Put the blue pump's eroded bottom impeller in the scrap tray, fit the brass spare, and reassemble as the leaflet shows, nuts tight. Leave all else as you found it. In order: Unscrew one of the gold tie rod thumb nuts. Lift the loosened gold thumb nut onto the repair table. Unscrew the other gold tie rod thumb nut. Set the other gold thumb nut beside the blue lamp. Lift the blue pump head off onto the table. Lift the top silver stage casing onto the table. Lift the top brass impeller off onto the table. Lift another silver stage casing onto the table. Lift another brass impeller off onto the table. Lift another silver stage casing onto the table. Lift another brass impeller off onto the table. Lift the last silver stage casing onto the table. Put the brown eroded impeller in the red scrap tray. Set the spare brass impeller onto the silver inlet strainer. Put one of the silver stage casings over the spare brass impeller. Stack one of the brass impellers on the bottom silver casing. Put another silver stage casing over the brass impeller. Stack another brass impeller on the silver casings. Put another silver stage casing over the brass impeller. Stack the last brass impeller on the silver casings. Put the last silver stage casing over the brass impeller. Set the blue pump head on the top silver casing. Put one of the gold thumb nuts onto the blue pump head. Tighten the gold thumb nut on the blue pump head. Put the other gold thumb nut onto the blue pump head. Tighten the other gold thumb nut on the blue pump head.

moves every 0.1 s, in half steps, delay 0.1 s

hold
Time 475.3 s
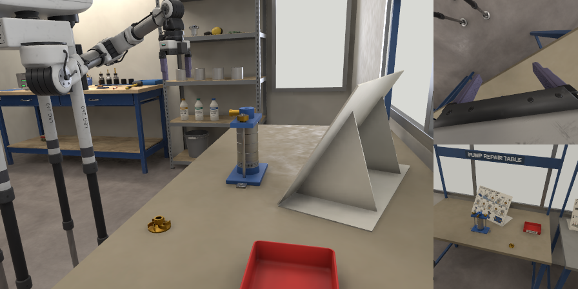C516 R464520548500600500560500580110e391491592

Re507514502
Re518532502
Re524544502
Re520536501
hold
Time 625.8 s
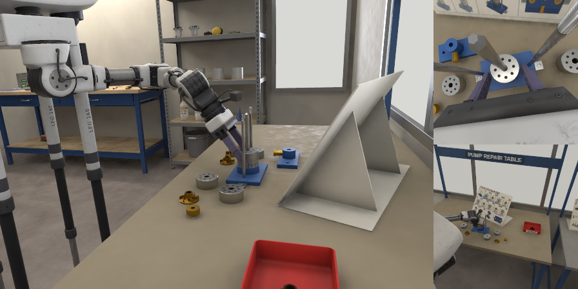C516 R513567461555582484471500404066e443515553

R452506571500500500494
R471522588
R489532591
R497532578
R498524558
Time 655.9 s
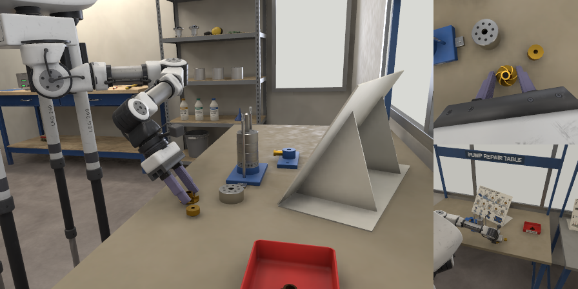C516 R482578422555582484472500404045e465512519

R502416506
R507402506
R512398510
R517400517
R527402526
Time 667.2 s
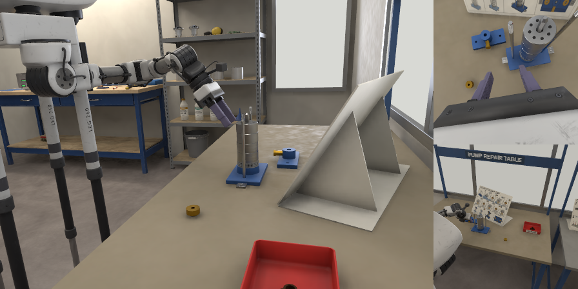C516 R511553487555582483471500404056e423515568

R568544558e498522501
R591542522e542516476
R601540490e566512461
R602534471
R603530462
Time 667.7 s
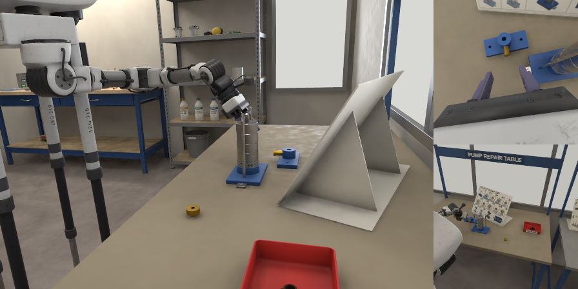C516 R534564492554582483471500404056e433520561

R600528459
R583526465
R562518473
R535508485
hold
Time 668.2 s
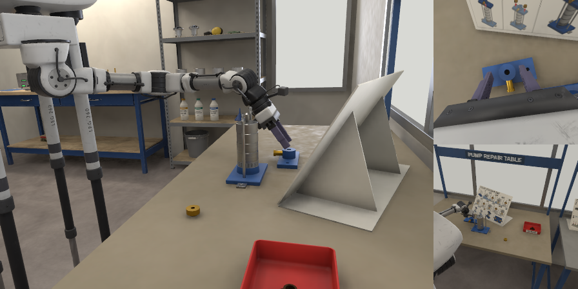C516 R554570485555582484471500404056e448523547

R501498497
hold
R501502497500502500500
R502516499
R500528500
R499534498
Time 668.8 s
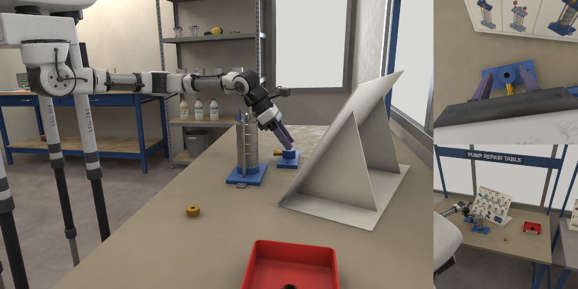C516 R554572484555582483471500404056e448525547

R500532500e499512498
R500520500e498504501
R500506500
hold
R500500500500500500474
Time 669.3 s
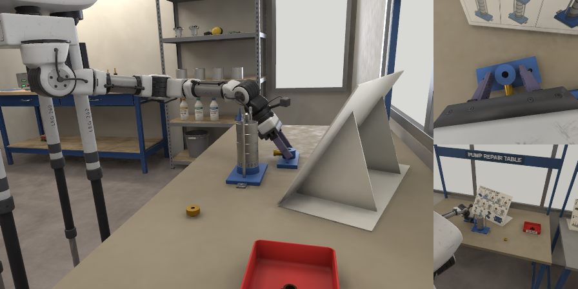C516 R554577484555582483471500404056e448526547

hold
hold
hold
hold
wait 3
R500470500
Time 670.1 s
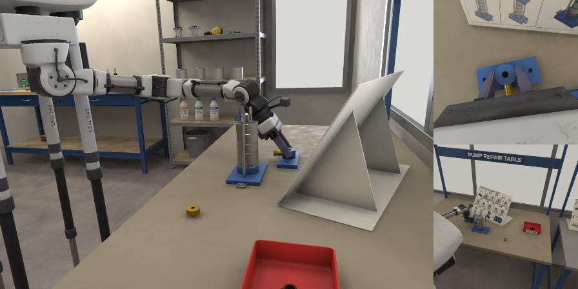C516 R554577484555582483471500404040e448526547

R499440498
R497410497
R492396496e500448506
R489392493e501444504
R484396487
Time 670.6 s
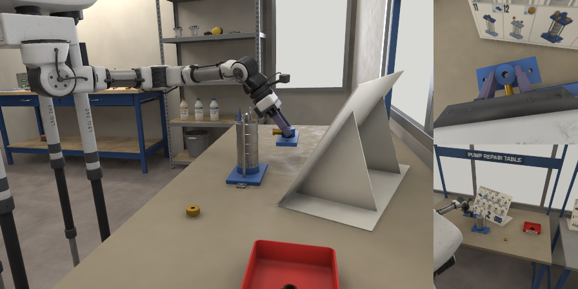C516 R552555483555582483471500404040e448515548

R475400479e500448500
R468404476e496444501
R456412467e492446503
R446422458e494454500
R436440449e494464500
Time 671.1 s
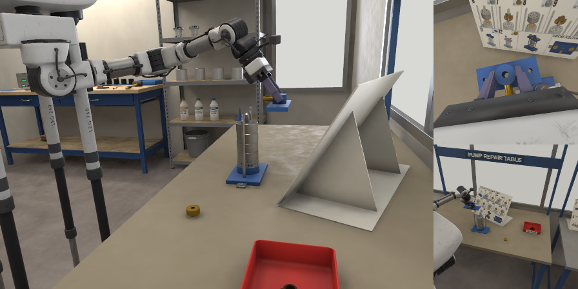C516 R542530475555582483471500404040e447501548

R428460443e492472503
R420482440e492476503
R421498442
R438514453
R460522468
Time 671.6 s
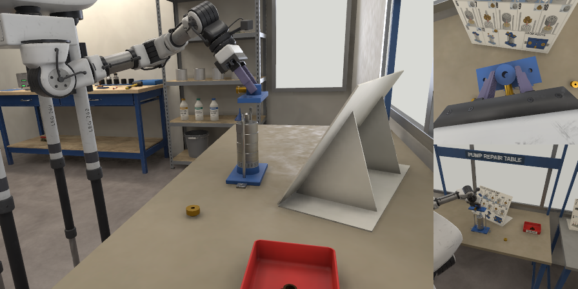C516 R522526461555582484471500404040e446496548

R481516484
hold
R498500501
hold
R500500500
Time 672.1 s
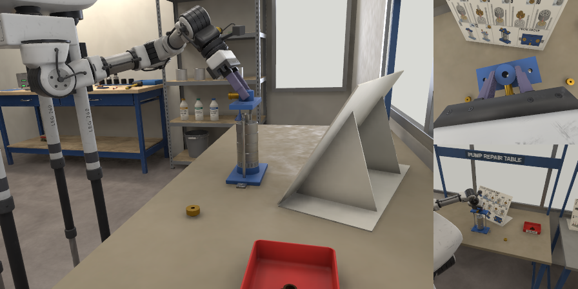C516 R520529459555582483471500404040e446497548

R500512500
R500524500499498498500
R498530501
R498528501500500500500
R498516501e499504503
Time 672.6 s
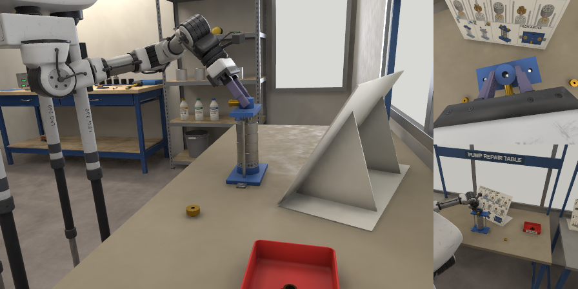C516 R520535459555582484471500404040e447500549

R500504500e498494501
hold
hold
hold
hold
R498506501
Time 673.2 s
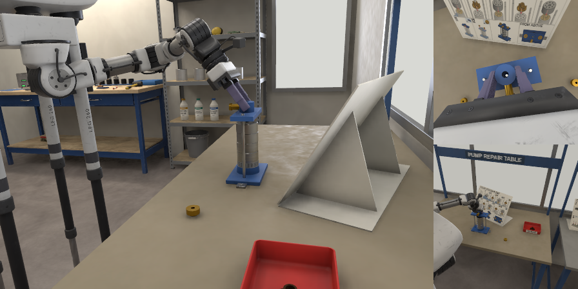C516 R520536459555582484471500404040e446500549

R498512501
R501518502
R501522502
R501522502
hold
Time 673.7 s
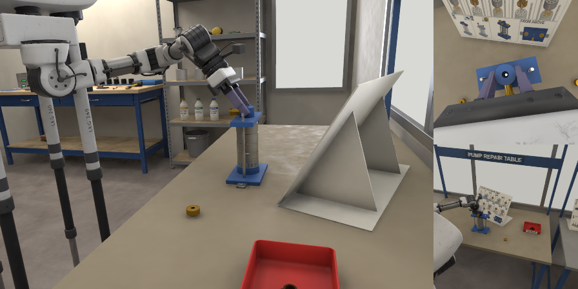C516 R520540459555582483471500404040e446502549

hold
hold
R499500498500500500510
hold
hold
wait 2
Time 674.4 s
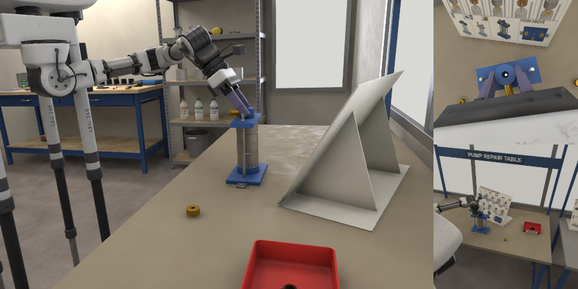C516 R520540459555582483471500404049e446502549

hold
R494500502
R472490510
R449474517500496500496
R446450522501480504500
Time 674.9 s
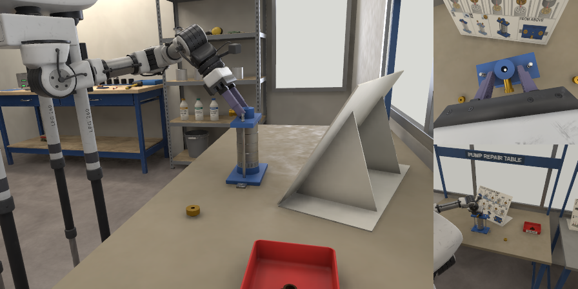C516 R514537461555582484472500404050e443501552

R459436532502460510500e493438492
R484454561500442517500e494440489
R508482591499430520500e493460494
R520500606498426518500e493478498
R520510606496424518500e494490502
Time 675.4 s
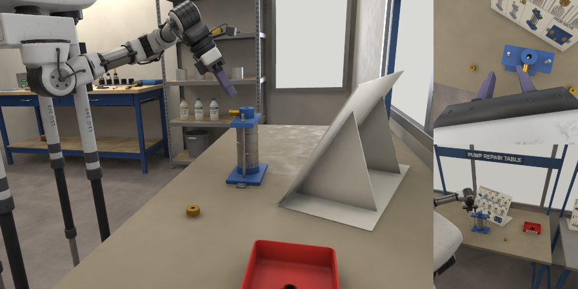C516 R511528480545589511526499403046e441489551

R519520604492420518500e498498501
R518530600489416517500e501506502
R516542594487414516500e505520502
R517552586484416514500e500512504
R515562575483416511500e496508506
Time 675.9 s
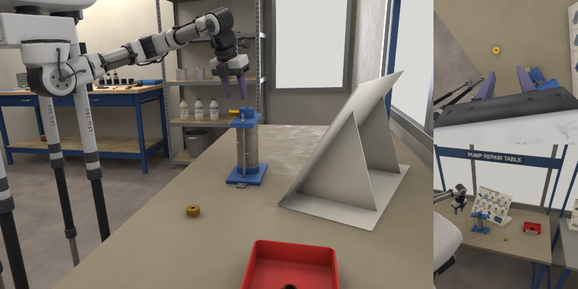C516 R516538506514596524587500451046e441492552

R512568566481414507500e497524510
R509580554480414503500e495550517
R508590544478414499500e492560520
R506600534482416496500e485566523
R505600524483422494500e484566521
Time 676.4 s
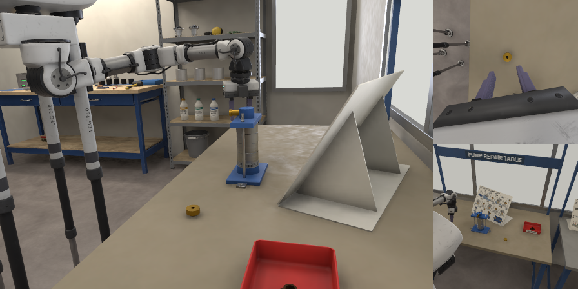C516 R519561520497600508595500530046e439504556

R502586512486438492500e484564519
R502564506492456495500e485554512
R501534502495478498500e495530504
Re496512501
R500500500499500498500
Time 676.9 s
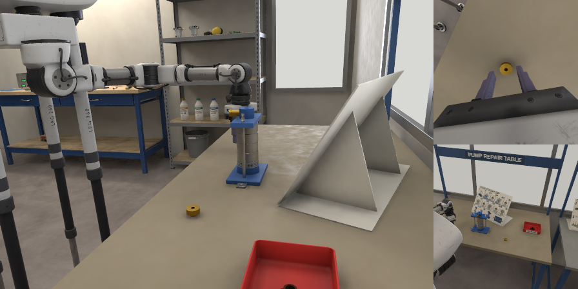C516 R519575522499600500579501561046e437516559

hold
R500504500
R502512499
R500524500
R500530500
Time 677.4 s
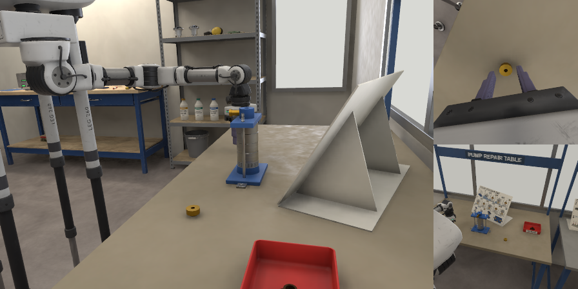C516 R519578522500600500580500561046e436518559

R500528500
R500516500
hold
R500500500
R500500500502500499473
hold
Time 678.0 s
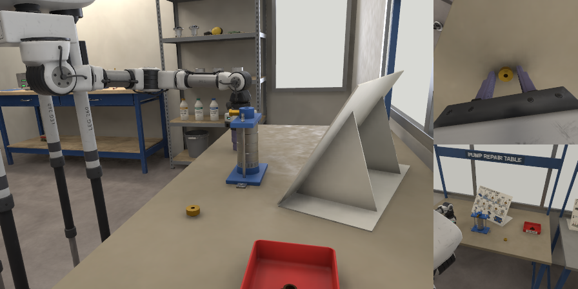C516 R519582522500600500580500561046e436520559

R500500500500500500500
hold
hold
hold
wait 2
R499470498500486500500
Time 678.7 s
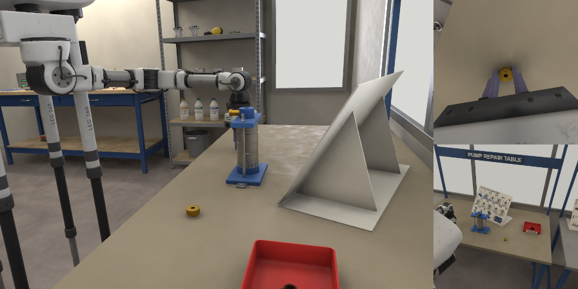C516 R519582522500600500580500561028e436520559

R500438496500472500500
R499412492500454500500e508460497
R500402483498436501500e509448497
R500400470498424501500
R497404458501418502500
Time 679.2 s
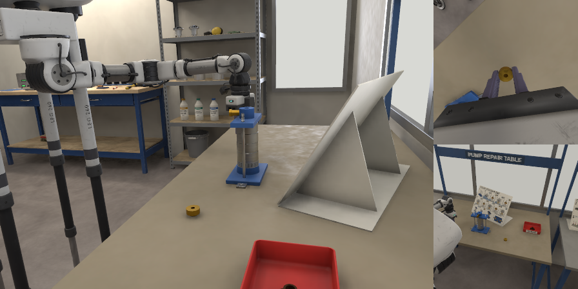C516 R519562519500600500548500588028e438509558

R497410446501416502500e523450476
R495422436498414501500e524454474
R496430425498414501500e527458469
R497438416498414501500e529460464
R496448410500414500500e532464458
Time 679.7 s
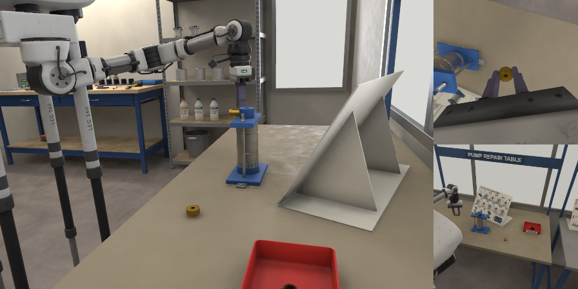C516 R518540502500600500470500595028e445497550

R494458404501416502500e532466454
R495466400498420501500e534470449
R495472400498422501500e535472444
R494478398500424500500e534476441
R495482395500428500500e532476437
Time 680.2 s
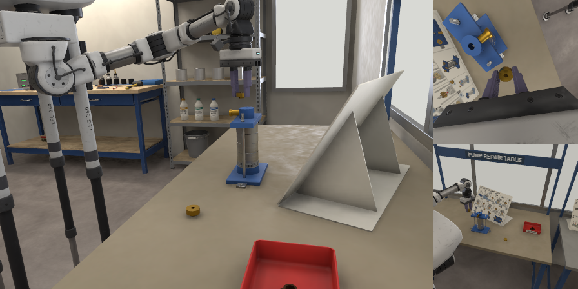C516 R517530475499600500412499548028e454488535

R496488397498432501500e528480438
R496492401498436501500e529482434
R495496417500446500500
R496498437499460498500
R498500467499478498500
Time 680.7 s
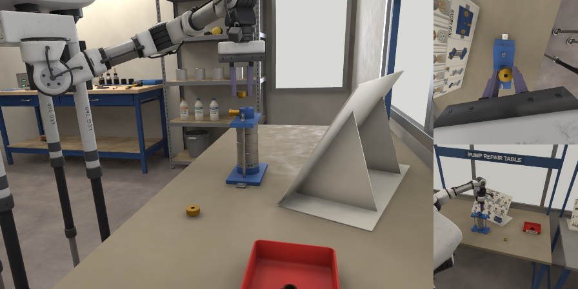C516 R515527449500600500400500492028e461484519

R500500489
hold
hold
R501514502500492500500
R501530502500484500500
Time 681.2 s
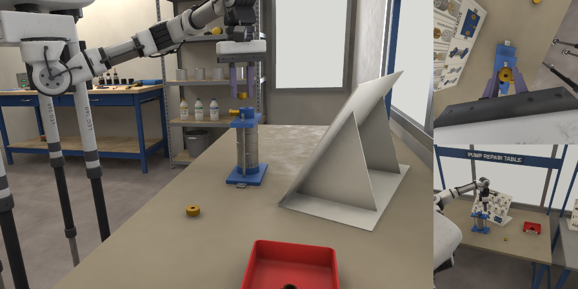C516 R515528447500600500401500485028e461485519

R501536502500482500500
R500534500500484500500
R500530500
R500526500
R500524500
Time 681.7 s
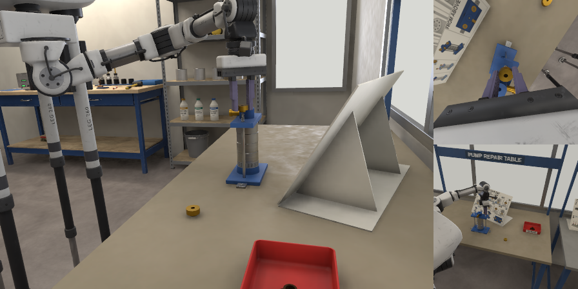C516 R515537447500600500404500473028e462489520

R500522500
R500514500500498500500
hold
R500502500
hold
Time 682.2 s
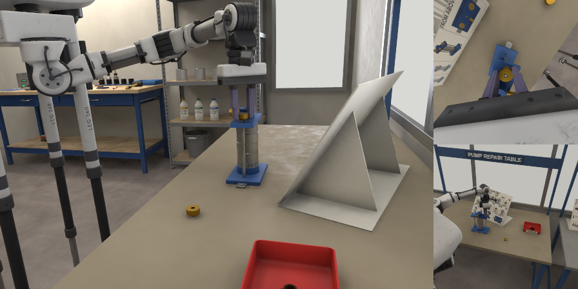C516 R515540447500600500404500472028e462491520

R500502500500508500500
R500502500500548500500
R500502500500588500500e503514501
R500502500500606500500
R500502500500612500500e501512502
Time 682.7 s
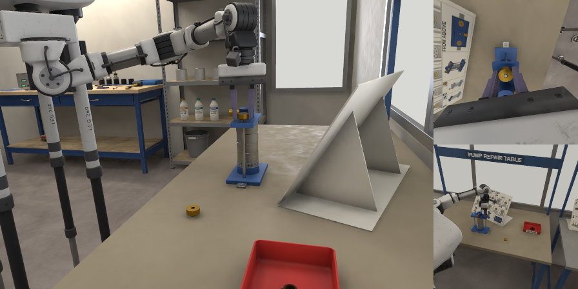C516 R515540447500600500403500526028e463493520

R501502502500612500500
R501502502500612500500e502510499
R501502502499612498500
R500504500499610498500e504510499
R500504500499610498500
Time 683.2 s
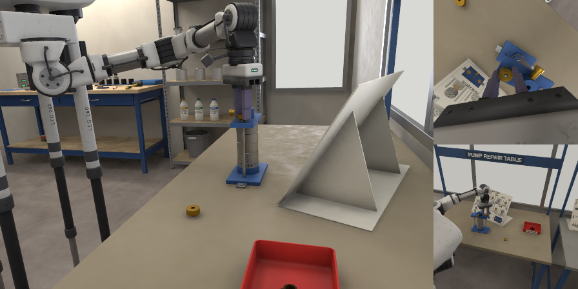C516 R515540447500600500475500597028e463496520

R503504501499612498500e501508502
R503504501500612500500
R503504501499610498500e501508502
R502504499499610498500
R502504499499612498500e502508499
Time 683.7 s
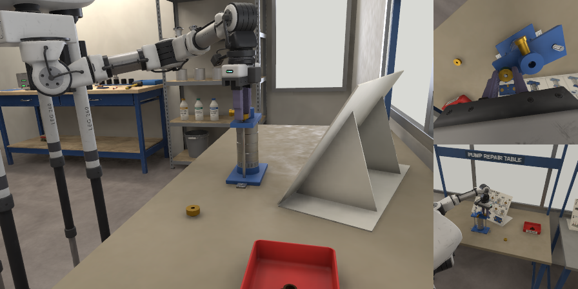C516 R515540447500600500571500571028e464498520

R502504499499612498500
R502504499499610498500e501510502
R502504499499610498500
R502504499499612498500e502506499
R500504500499612498500
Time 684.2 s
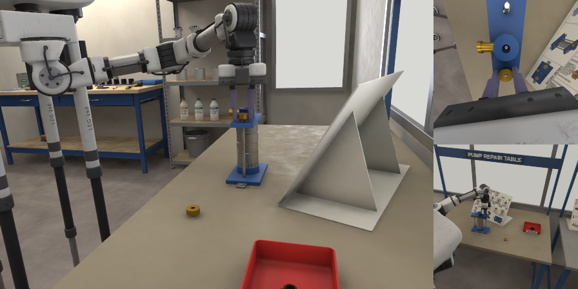C516 R515540447500600500597500474028e464500520

R500504500499612498500e498504505
R500504500499610498500
R500504500499610498500e501508502
R500504500499612498500
R500504500499612498500e498498505
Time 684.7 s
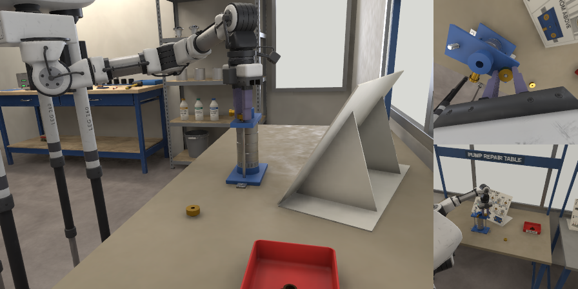C516 R515540447500600500526500403028e464502519

R500504500499612498500e496480506
R500504500500604500500e494480507
R500504500500564500500
R500504500500522500500
hold
